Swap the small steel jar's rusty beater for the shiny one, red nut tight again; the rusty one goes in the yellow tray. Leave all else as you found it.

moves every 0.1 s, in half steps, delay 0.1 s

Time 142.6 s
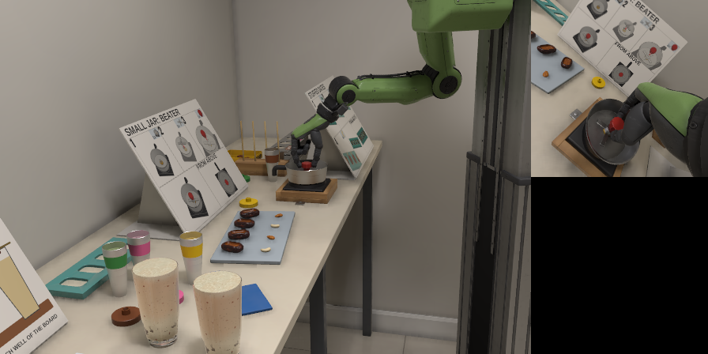C516 R526605635500600500401500514014t513526625i516565626m507544573r490541565e622553651

Rt497497500i503503500
Rt490500500i509500500
Rt485505500i514495500
Rt486508500i514492500
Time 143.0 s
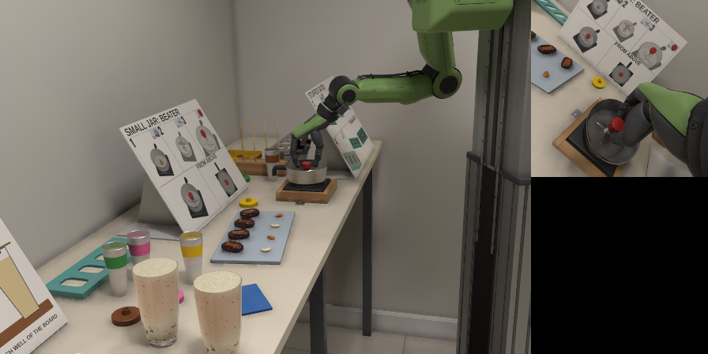C516 R526605635500600500401500514019t508523625i522569626m507544573r490541565e622553651

Rt493508500i507492500
Rt501509500i500492499
Rt506509499i495491498
Rt507508499i495492498
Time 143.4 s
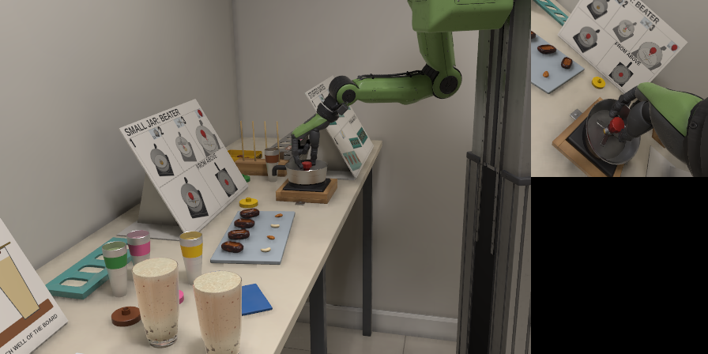C516 R526605635500600500401500514006t498531625i531560626m507544573r490541565e622553651

Rt507505500i496495499
Rt507503500i495496499
Rt508503499i494497498
Rt510503499i494497498
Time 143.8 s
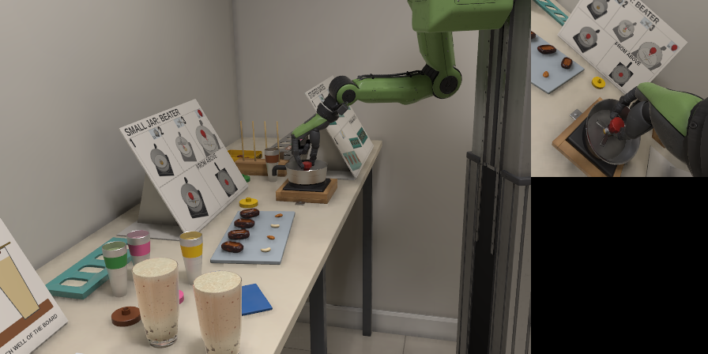C516 R526605635500600500401500514004t501533625i528558626m507544573r490541565e622553651

Rt511504499i494497498
Rt511505499i494496498
Rt511506499i494495498
Rt510507498i495494498
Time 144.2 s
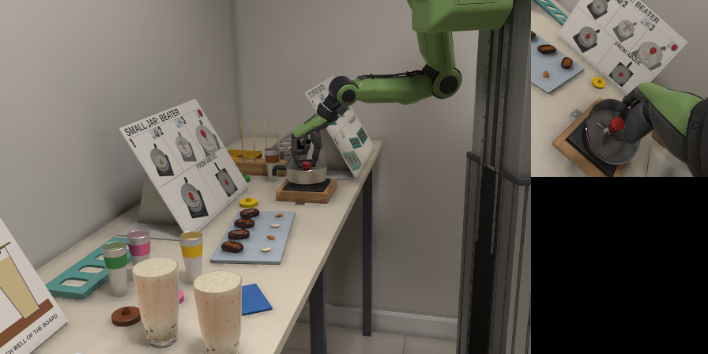C516 R526605635500600500401500514011t507528625i522563626m507544573r490541565e622553650

hold
Rt504498500i498502500
Rt502495500i499505500
Rt500496500i501504500
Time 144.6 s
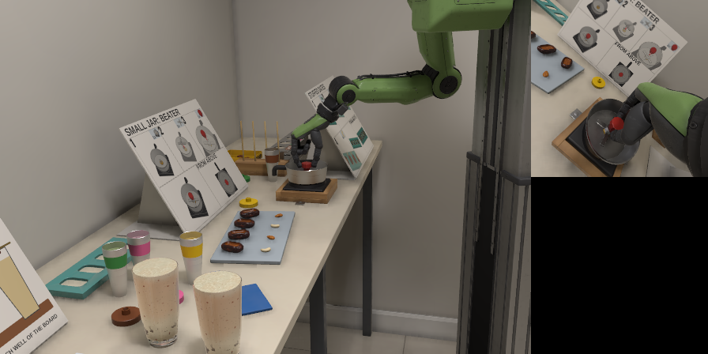C516 R526605635500600500401500514014t514526625i516565626m507544573r490541565e622553651

Rt493498500i507502500
Rt486503500i512497500
Rt484507500i514493500
Rt490509500i510492500
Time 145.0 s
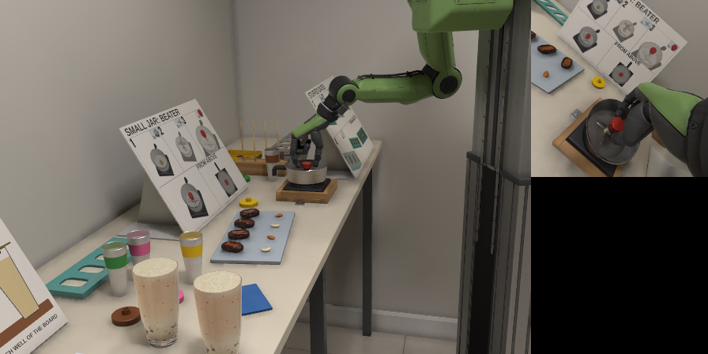C516 R526605635500600500401500514017t504524625i525567626m507544573r490541565e622553651

Rt498509499i503492499
Rt505509499i497492498
Rt507509499i494492498
Rt507505500i495495499
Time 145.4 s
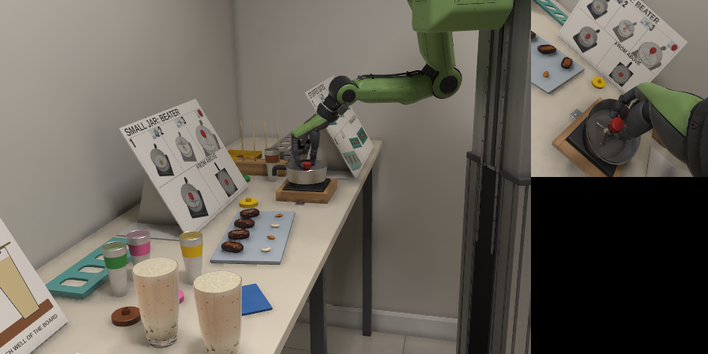C516 R526605635500600500401500514003t499533625i531558625m507544573r490541565e622553651

Rt507504500i496496499
Rt508503500i495496499
Rt509503499i494497498
Rt511504499i494497498
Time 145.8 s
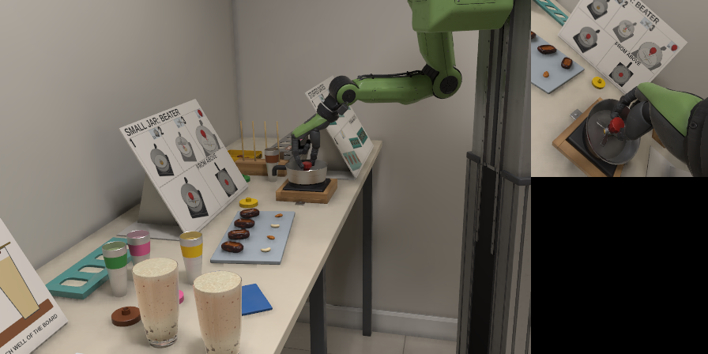C516 R526605635500600500401500514005t501532625i528559626m507544573r490541565e622553651

Rt511505499i494496498
Rt511506499i494495498
Rt510507498i494494498
Rt509507498
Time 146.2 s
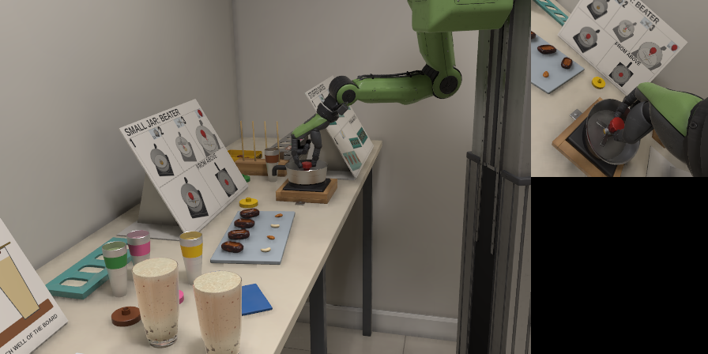C516 R526605635500600500401500514012t508527625i520564626m507544573r490541565e622553650

Rt504499500i497501500
Rt503496500i499504500
Rt501496500i500505500
Rt496498500i505503500
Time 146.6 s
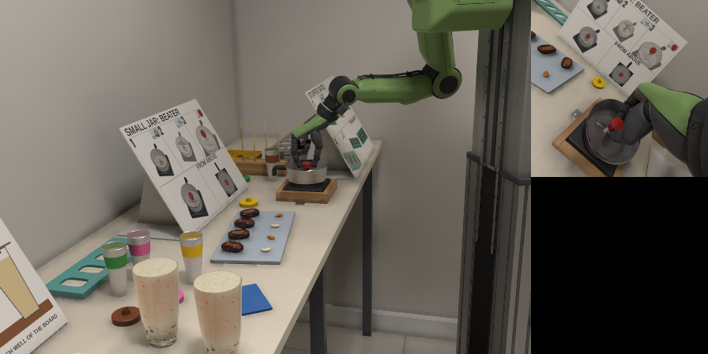C516 R526605635500600500401500514016t514525625i515566626m507544573r490541565e622553651

Rt489501500i511499500
Rt485506500i515494500
Rt486508500i512492500
Rt494508499i505492499
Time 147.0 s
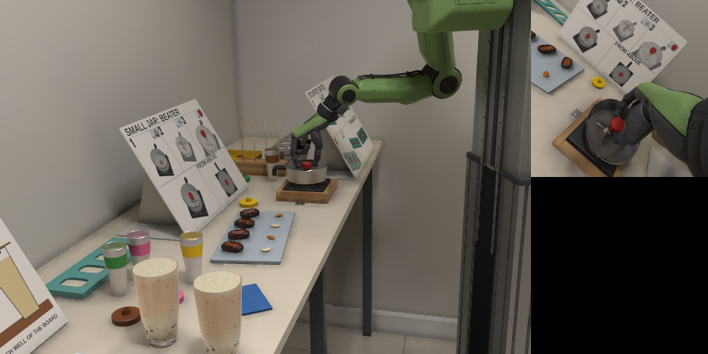C516 R526605635500600500401500514017t504524625i527567626m507544573r490541565e622553651

Rt502509499i498492498
Rt507509499i495492498
Rt508505500i495494499
Ri496496499
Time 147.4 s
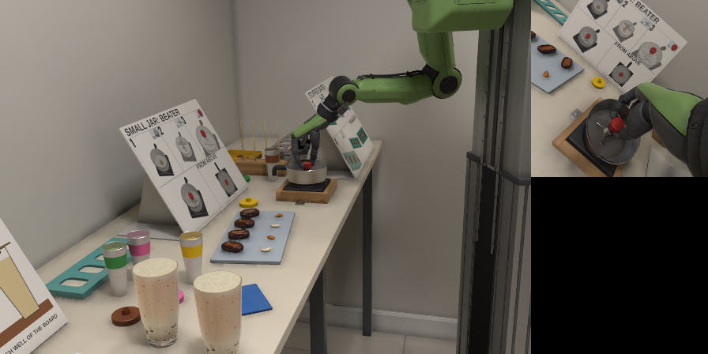C516 R526605635500600500401500514003t499533624i530558625m507544573r490541565e622553651

Rt508503500i496496499
Rt509503499i495497498
Rt510503499i494497498
Rt511504499i493497498
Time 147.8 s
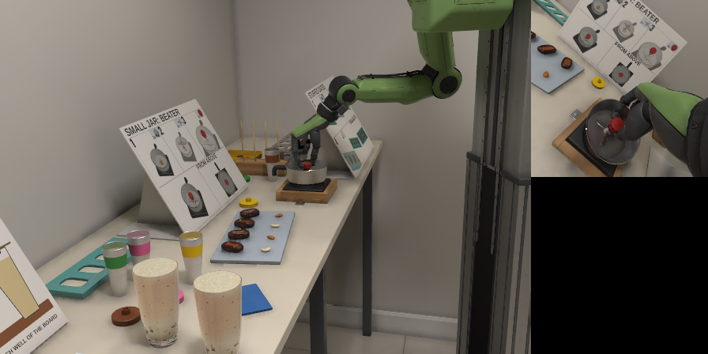C516 R526605635500600500401500514006t502531624i527560625m507544573r490541565e622553651

Rt511505499i493496498
Rt511506498i494495498
Ri495494498
Rt505500500i497501500
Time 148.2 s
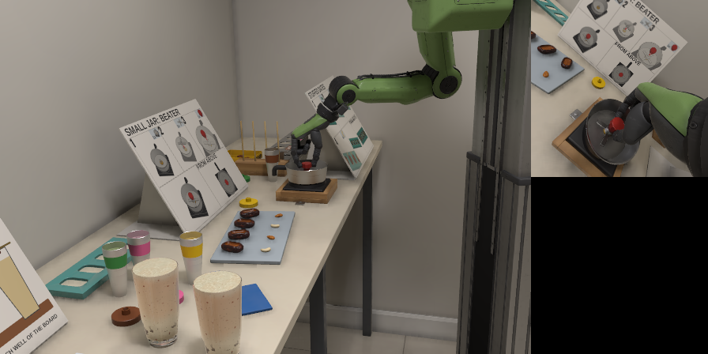C516 R526605635500600500401500514013t510527625i518564625m507544573r490541565e622553651

Rt503497500i499503500
Rt502496500i500505500
Rt498497500i502503500
Rt492500500i508501500
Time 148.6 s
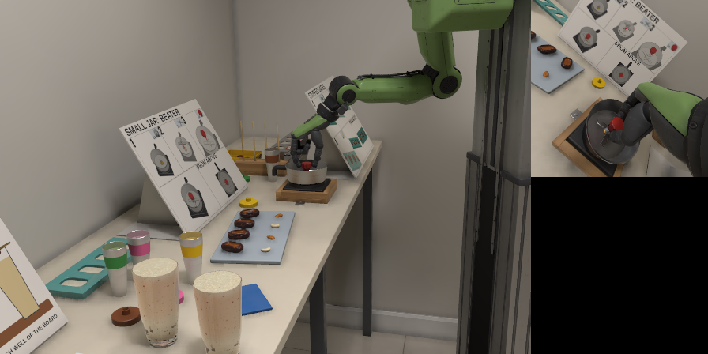C516 R526605635500600500401500514017t515524625i515568625m507544573r490541565e622553651

Rt486504500i513496500
Rt485508500i514493500
Rt491508500i509492500
Rt499508500i501492500
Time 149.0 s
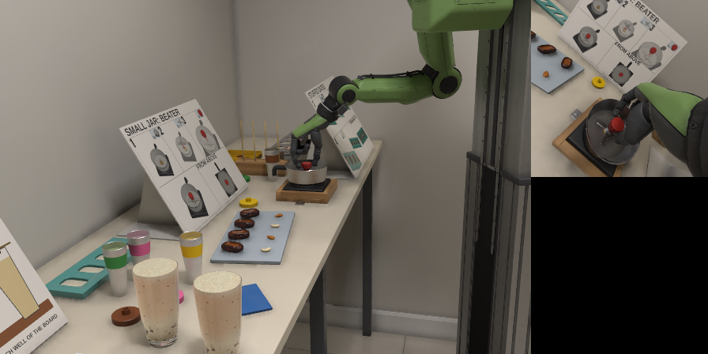C516 R526605635500600500401500514014t501526625i529566626m507544573r490541565e622553651

Rt506509500i496491499
Rt507509499i494491498
Rt507505500i496495499
Rt507504500i496496498
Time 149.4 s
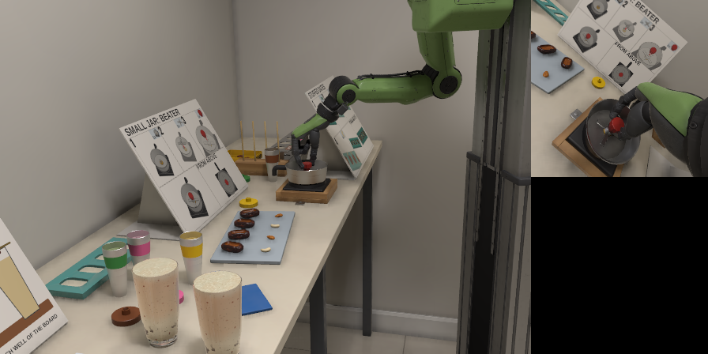C516 R526605635500600500401500514003t500533625i530558626m507544573r490541565e622553651

Rt508503500i495497498
Rt509503499i494497498
Rt510503499i493497498
Rt511504499i493496498
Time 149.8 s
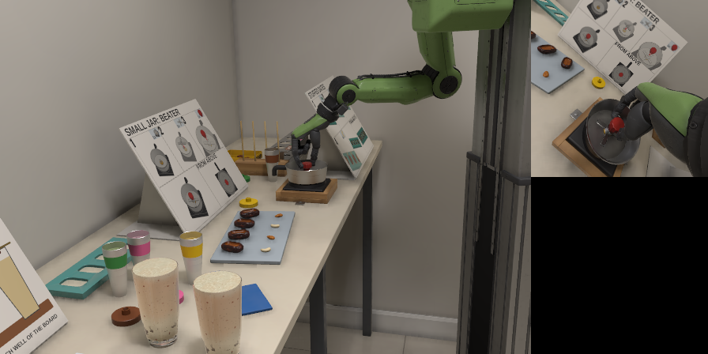C516 R526605635500600500401500514007t503531625i526561626m507544573r490541565e622553650

Rt511505498i494495498
Rt510507498i495494498
Rt508508498
Rt504499500i497502500
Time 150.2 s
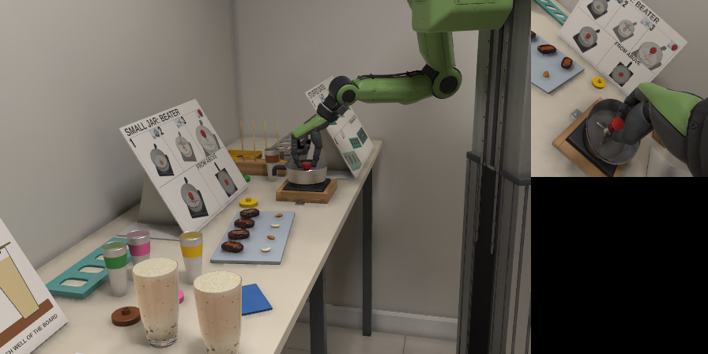C516 R526605635500600500401500514013t511527625i518565626m507544573r490541565e622553650

Rt503496500i499505500
Rt501496500
Rt495498500i506502500
Rt488502500i512498500
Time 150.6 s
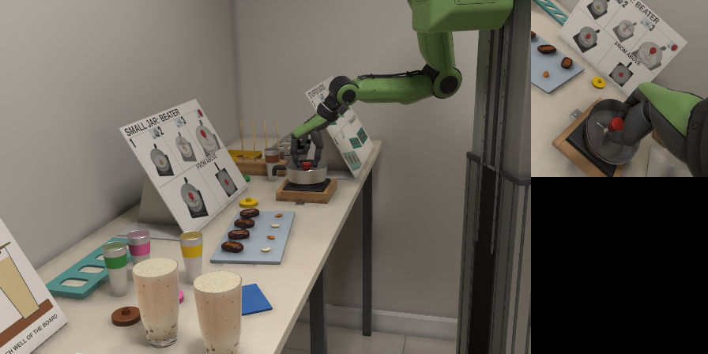C516 R526605635500600500401500514018t515523625i515569626m507544573r490541565e622553651

Rt484506500i515494500
Rt488509500i511492500
Rt496509499i504492499
Rt503509499i497492498
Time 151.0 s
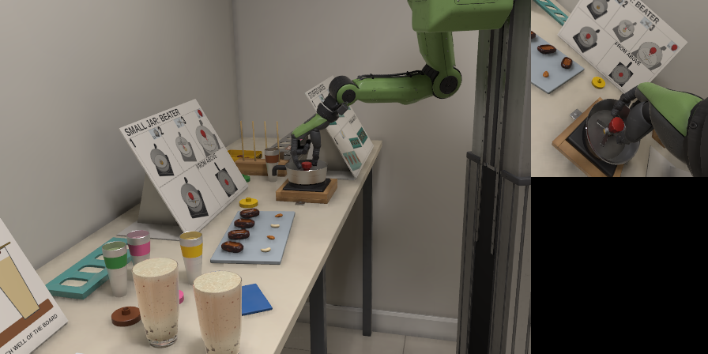C516 R526605635500600500401500514012t499527625i531564626m507544573r490541565e622553651

Rt507509499i495491498
Rt507505500i495494499
Rt507504500i496496499
Rt508503500i495496499
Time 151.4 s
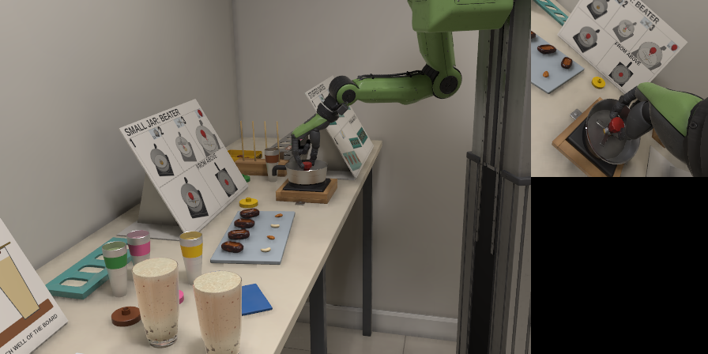C516 R526605635500600500401500514003t500533624i529558625m507544573r490541565e622553651

Rt509503499i495497498
Rt510503499i494497498
Rt511504499i493497498
Rt511505499i493496498
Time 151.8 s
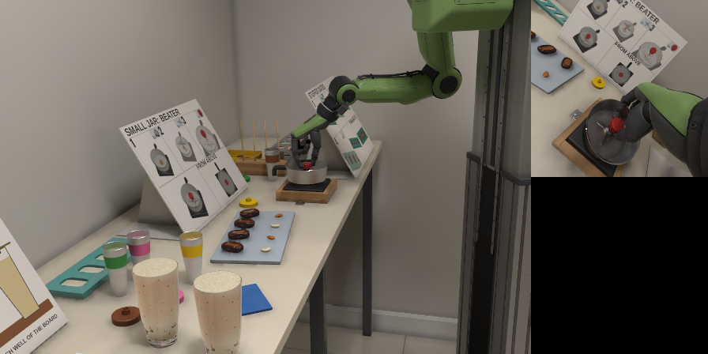C516 R526605635500600500401500514008t504530624i525561625m507544573r490541565e622553651

Rt510506498i494495498
Rt509507498
Rt505499500i497501500
Rt503497500i499504500
